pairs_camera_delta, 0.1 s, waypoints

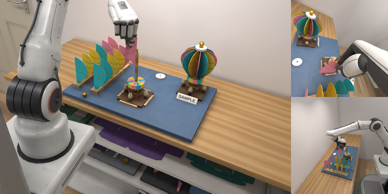R -75 -248 1179, -2 80 60, 52 52 -67, 0, tips 21 58 176, 23 76 178, 9 64 89, -14 60 80, -31 59 72. Base. Camera 1613, 5 -81 -59

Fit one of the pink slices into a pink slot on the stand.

position x=-24 y=+18 z=-43 rotation rx=-4.7 ry=+23.9 rz=+18.0 thumb thumb_x=+1 thumb_y=+9 thumb_z=-3 index index_x=+2 index_y=-11 index_z=-4 middle middle_x=+0 middle_y=+0 middle_z=+0 ring ring_x=+0 ring_y=+1 ring_z=-1 little little_x=+1 little_y=+0 little_z=+0 | base forward=+0 left=+1 turn_left=+0.0
